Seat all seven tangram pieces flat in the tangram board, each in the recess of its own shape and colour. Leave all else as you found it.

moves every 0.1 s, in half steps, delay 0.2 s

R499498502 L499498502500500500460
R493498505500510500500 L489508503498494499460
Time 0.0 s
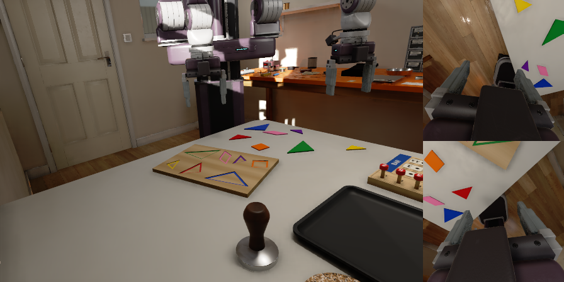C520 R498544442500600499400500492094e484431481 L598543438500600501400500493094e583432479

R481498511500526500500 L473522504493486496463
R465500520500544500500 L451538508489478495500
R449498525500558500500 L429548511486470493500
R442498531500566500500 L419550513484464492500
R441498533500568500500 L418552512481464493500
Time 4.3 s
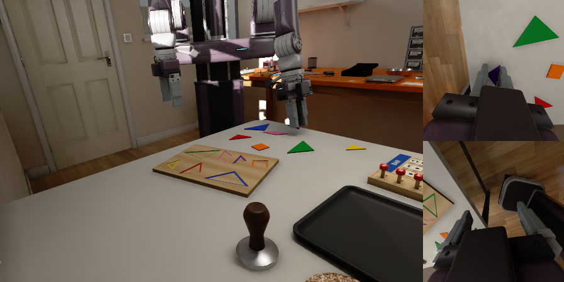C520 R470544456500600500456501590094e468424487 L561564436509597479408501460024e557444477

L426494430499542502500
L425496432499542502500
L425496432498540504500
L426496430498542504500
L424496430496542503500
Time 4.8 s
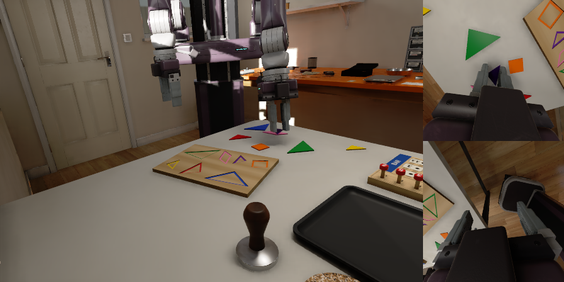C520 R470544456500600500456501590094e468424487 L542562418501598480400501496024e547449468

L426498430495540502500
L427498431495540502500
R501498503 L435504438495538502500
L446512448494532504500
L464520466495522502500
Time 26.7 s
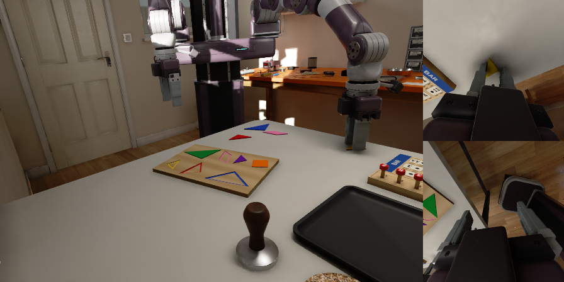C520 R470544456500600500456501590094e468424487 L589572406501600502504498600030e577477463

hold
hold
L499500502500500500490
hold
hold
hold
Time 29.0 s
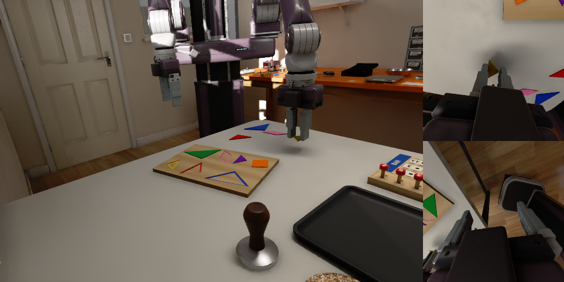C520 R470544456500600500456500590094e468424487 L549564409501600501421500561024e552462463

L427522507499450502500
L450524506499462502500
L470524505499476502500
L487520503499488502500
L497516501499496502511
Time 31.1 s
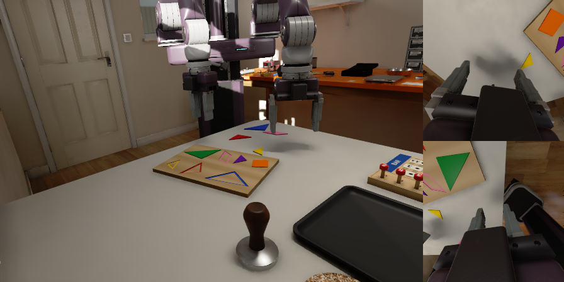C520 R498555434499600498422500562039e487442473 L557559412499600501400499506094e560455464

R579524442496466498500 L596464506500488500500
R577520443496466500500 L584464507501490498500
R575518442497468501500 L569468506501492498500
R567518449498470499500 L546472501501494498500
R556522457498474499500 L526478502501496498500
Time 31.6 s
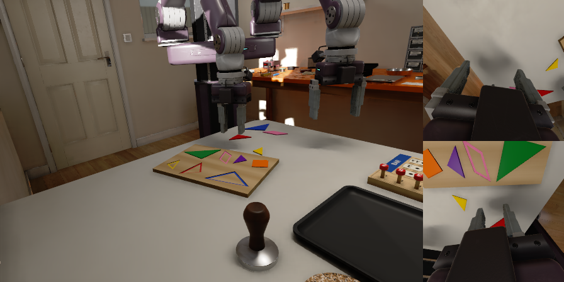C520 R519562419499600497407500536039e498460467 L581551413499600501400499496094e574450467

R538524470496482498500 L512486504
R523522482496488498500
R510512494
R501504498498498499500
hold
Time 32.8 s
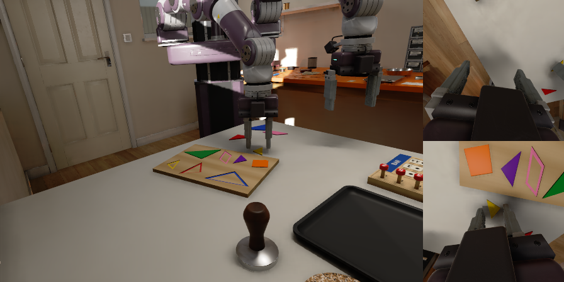C520 R531568410499600496402500519039e502475465 L587547413500600501400500493094e575448468

hold
hold
R496508503501500498496
R495516502501500498491
R496516500
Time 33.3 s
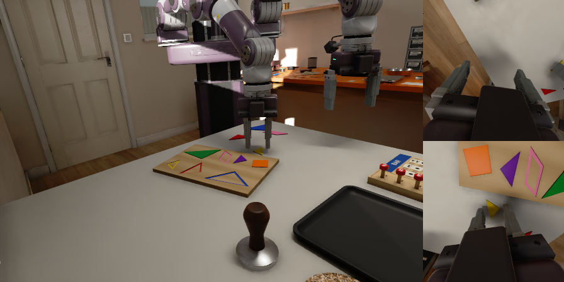C520 R530568410500600496402501519037e502475465 L587547413500600501400500494094e575448468

R497508501e503512495
R499504502e502504496
hold
hold
R499498502500500500490
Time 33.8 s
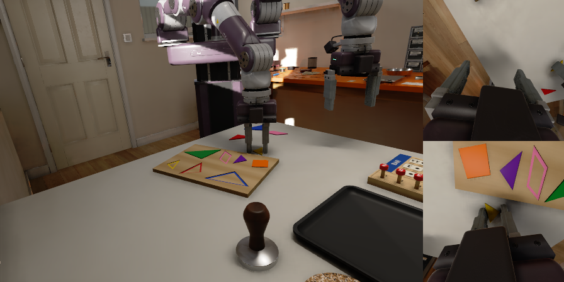C520 R530571410500600496402501519030e502477464 L587547413500600501400500493094e575449468

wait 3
R498498504500500500495
hold
hold
R493488501
R483474498
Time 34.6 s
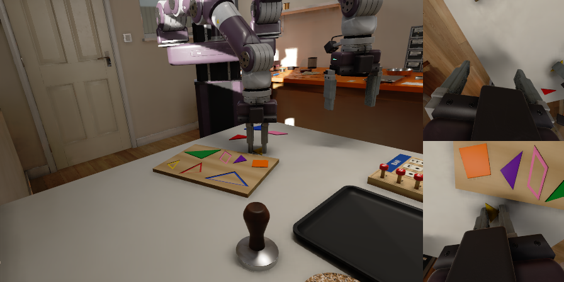C520 R530571410500600497402501519024e502477464 L587547413500600501400500493094e575449468

R461462493
R435460487500502500500
R411468481
R395480478
R388490474502502501500
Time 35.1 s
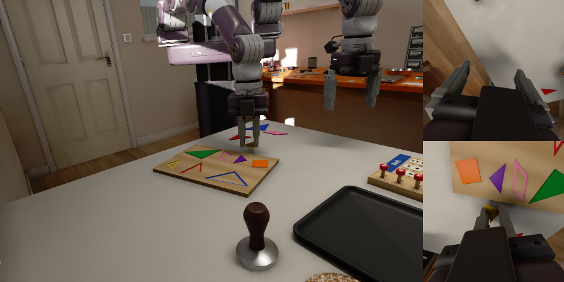C520 R520564407500600496402501519024e495467462 L587547413500600501400500493094e575449468

R388496472
R388500474499502502500
R390500473499502502500
R402506477500504500500
R418514480
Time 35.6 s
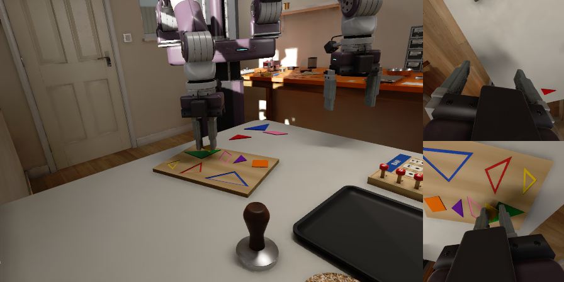C520 R492563399500600497402501521024e478466457 L586547413500600501400500493094e575449468

R443522489
R467522494
R485514499
hold
hold
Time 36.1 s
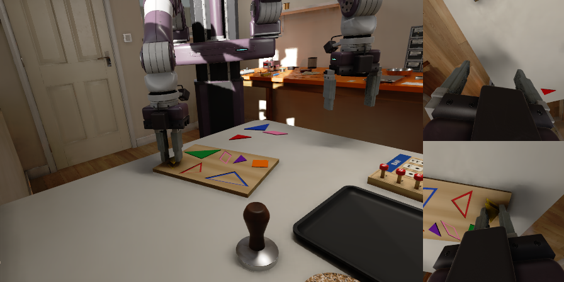C520 R475567395500600497402501522024e471473456 L586547413500600501400500493094e575449468

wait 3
R501498503
R504498502
hold
R501496503
hold
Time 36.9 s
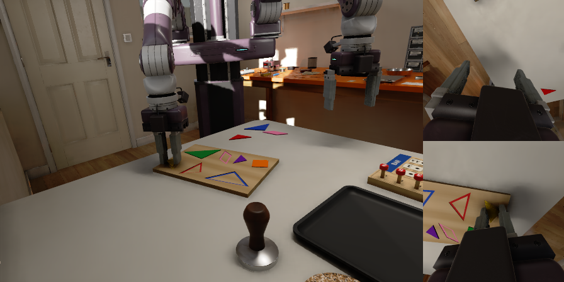C520 R476568395500600497402501522024e471473456 L586547413500600501400500493094e575449468

hold
R499502502
R500504500497502501500
R500504500
R499502502499500502510
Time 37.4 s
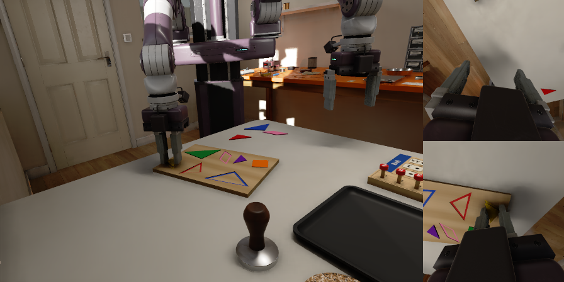C520 R476568395500600497403501522024e471473456 L586547413500600501400500493094e575449468

R499500502500500500504
hold
hold
hold
R498498504
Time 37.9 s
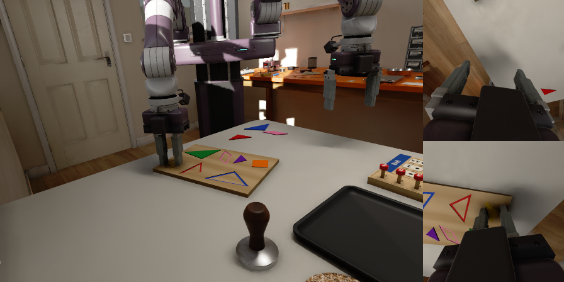C520 R476569394500600496403501523028e471474456 L586547413500600501400500493094e575449468

R495496504
hold
hold
hold
R501496503
hold
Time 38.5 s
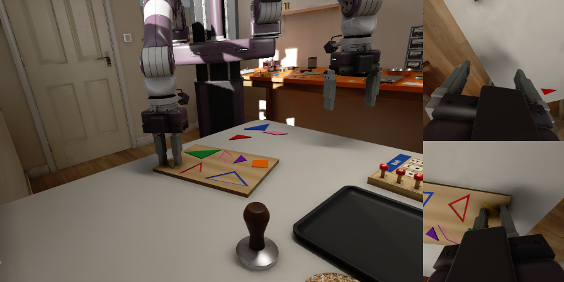C520 R475568395500600496403501523028e471473456 L586547413500600501400500493094e575449468

hold
hold
R504486505500496500500
R512474511500490500511
R531470523502484501500
R551472537504476502500
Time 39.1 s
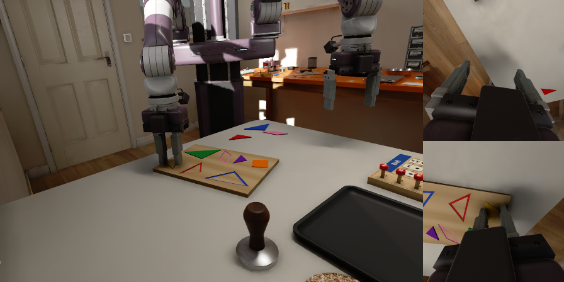C520 R476567395500600496402501521028e472470456 L586547412500600501400500493094e575449468

R569482549503470504500
R583492558504466502500
R589498563504464502500
R589498563504464502500
R589498563504464500500
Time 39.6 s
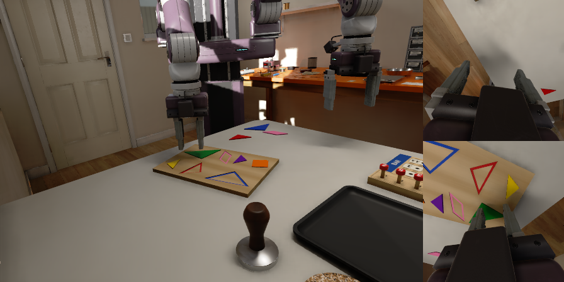C520 R492562406498600498400498496039e483459461 L586547413500600501400500493094e575449468

R589498563506466501500
R587498563506466501500
R588498561504464500500
R588498561504464500500
R590498562504464500500
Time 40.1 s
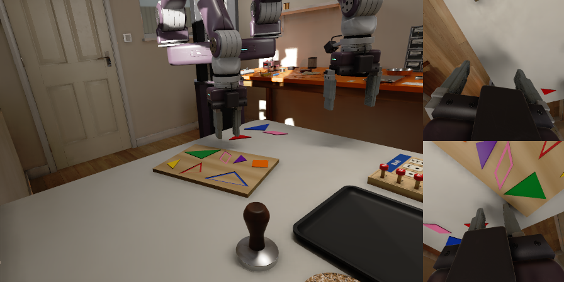C520 R516562422497600500407497465039e498455468 L587547413500600501400500493094e575449468

R588500561504464500500
R586504560505466498500
R577512555505468498500
R564520546504472500500
R544526532503480499500
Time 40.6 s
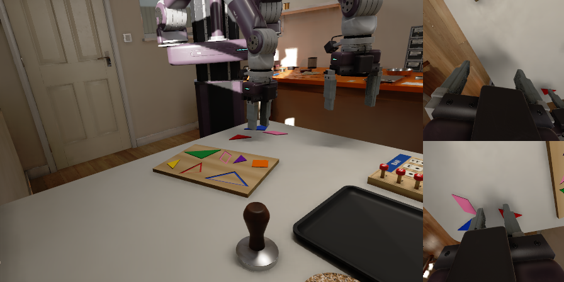C520 R539563438496600503423498437039e512457476 L587547413500600501400500493094e575449468

R526524520501488498500
R511514510501494498500
hold
hold
hold
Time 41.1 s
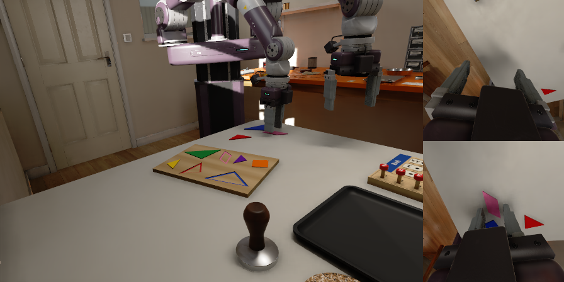C520 R548568444495600504432499426039e517462478 L587547413500600501400500493094e575449468

R497498501
hold
R496498500
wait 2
R497498501
hold
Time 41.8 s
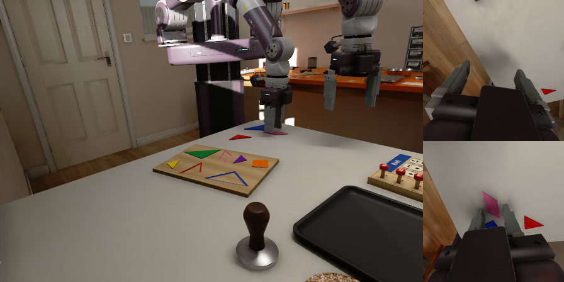C520 R548568444495600504432499426039e517462478 L587547413500600501400500493094e575449468

R497500501500500500496
R498506504
R499512506501500498493
R499510506
R499506502
hold
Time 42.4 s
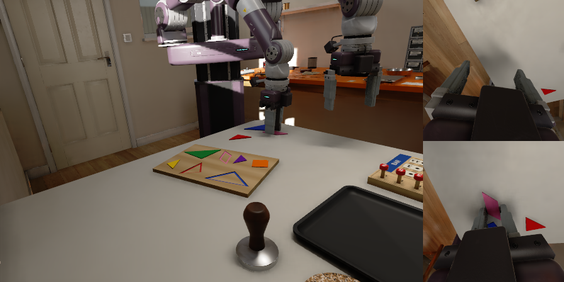C520 R548571444496600504432500426030e517464478 L587547413500600501400500493094e575449468

R497500501
R497500501500500500490
hold
hold
hold
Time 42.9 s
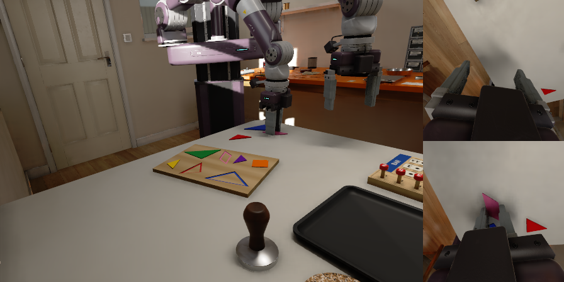C520 R548571444496600504432500426024e517464478 L587547413500600501400500493094e575449468

R496488500500492500495
R490476493501482498500
R479464480499466497500
R467460467499450497500
R455466452499436497500
R446480443499428497500
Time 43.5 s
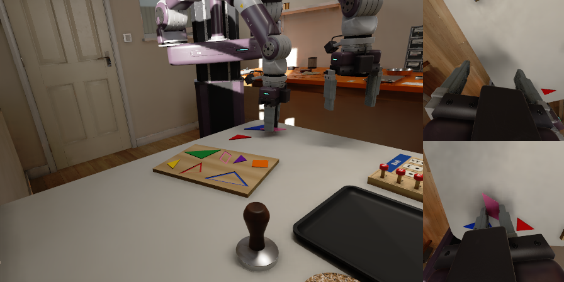C520 R544565440496600503452501412024e513459476 L587547413500600501400500493094e575449468

R442490437498426499500
R440496438498424499500
R442498439498424499500
R442498439498424499500
R442498437497422501500
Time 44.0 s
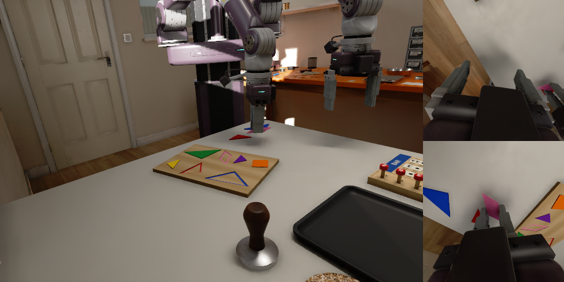C520 R530562423497600500517501401024e504459469 L587547413500600501400500493094e575449468

R442500439496424500500
R442498437496424500500
R444500438496424503500
R449508447496430503500
R456516455496442503500
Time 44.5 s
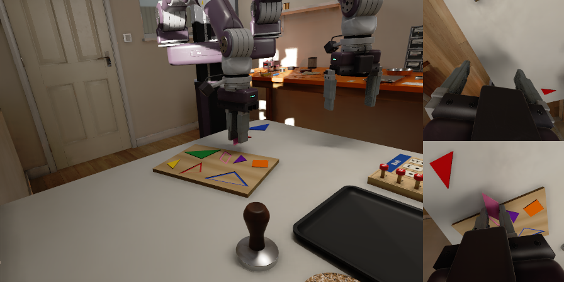C520 R515562406497600497577500436024e494465462 L587547413500600501400500493094e575449468

R469522468497456501500
R482522482497472501500
R494514495497486501500
R497504501
hold
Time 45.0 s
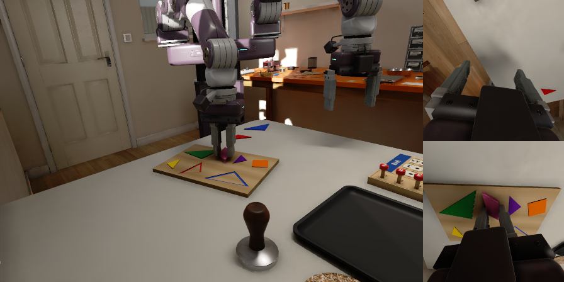C520 R508567398498600494594500467024e490474459 L586547413500600501400500493094e575449468

hold
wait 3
R500498504
hold
hold
hold
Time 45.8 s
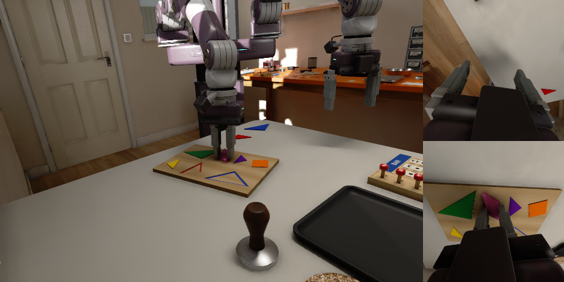C520 R508568399498600494594500467024e490474459 L587547413500600501400500493094e575449468

R502498501
R503500499498498499500
R502502501
R499502502500500500510
R499500502500500500504
hold
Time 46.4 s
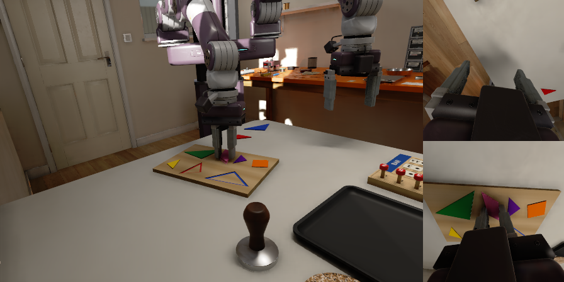C520 R508568398498600493595500467026e490475459 L587547413500600501400500493094e575449468

R495498504
hold
R495498504
R495498504
R496496503
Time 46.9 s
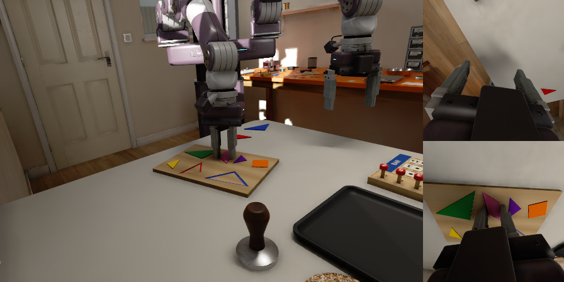C520 R508568398498600493595500468028e490475459 L587547413500600501400500493094e575449468

R499494502
hold
hold
R499498502
hold
R500496504500502500500
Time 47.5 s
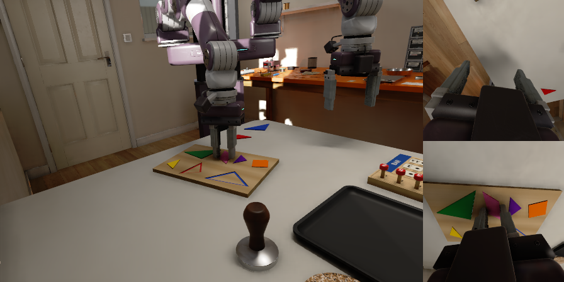C520 R508568398498600493595500468028e490474459 L587547413500600501400500493094e575449468

R500486509500508496500
R505474516502516492521
R512468538505532487500
R522472563507548481500
R531478588510562476500
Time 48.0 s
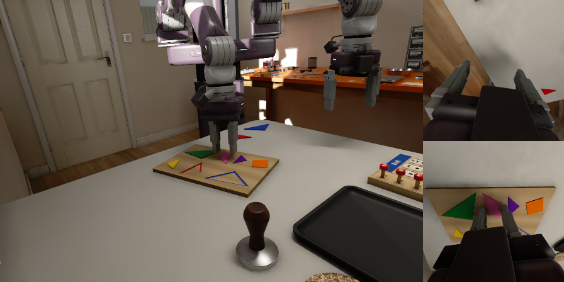C520 R510564402503600494589495455049e490467460 L587547413500600501400500493094e575449468

R537486604515570474500
R539494612520572474500
R538502609522572475500
R535512599523564476500
R530520583524556479500
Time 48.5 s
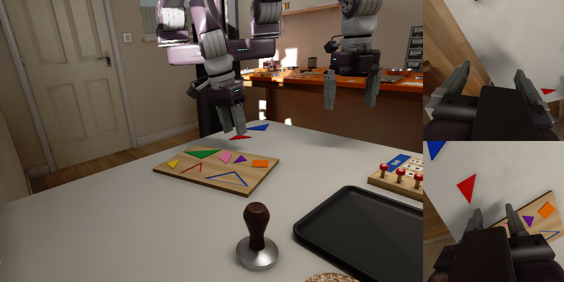C520 R519561427523597499545489411049e490450468 L587547413500600501400500493094e575449468

R522526558519540485500
R513524536513526491500
R504516518507512495500
R501504507504504497500
hold
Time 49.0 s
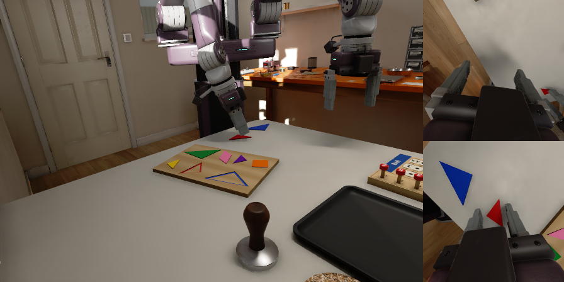C520 R524567440534594503513499401049e491452471 L587547413500600501400500493094e575449468

R498498504
R498500504500500500496
R497508501
R496514500500500500493
R497512501
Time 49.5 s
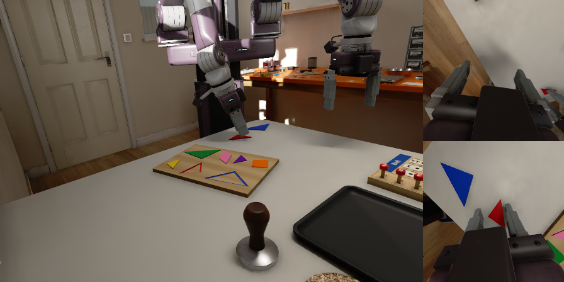C520 R524568441534594504512499401045e491453470 L587547413500600501400500493094e575449468

R499508502
hold
hold
hold
R499500502500500500490
hold
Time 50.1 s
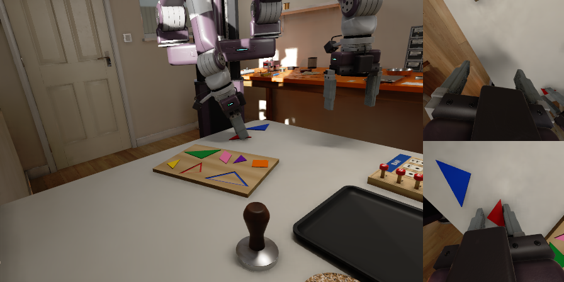C520 R524570441534594504512499401040e491455470 L587547413500600501400500493094e575449468

hold
hold
R497500501500500500496
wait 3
R496488498501508503500
R494474495503518504500
R487460482505532507500
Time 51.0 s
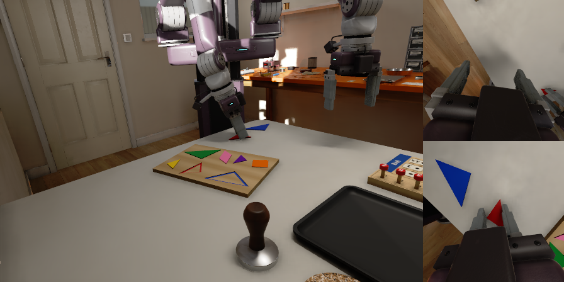C520 R523570441534594504512500401034e491454470 L587547413500600501400500493094e575449468

R478458468510546512500
R468466452510560516500
R462478442509570518500
R461488440507574517500
R461494440505574516500
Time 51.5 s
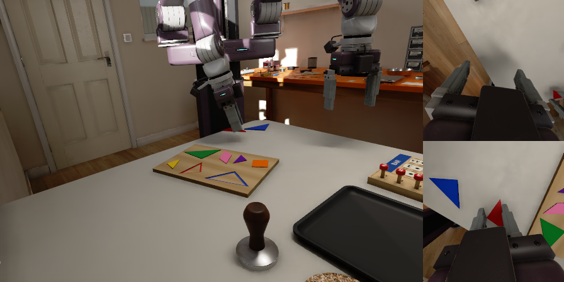C520 R518561432525597498472505404034e490446468 L587547413500600501400500493094e575449468

R459496439503574515500
R459496439500576513500
R459498439496576512500
R459500439495576511500
R459502439493576510500
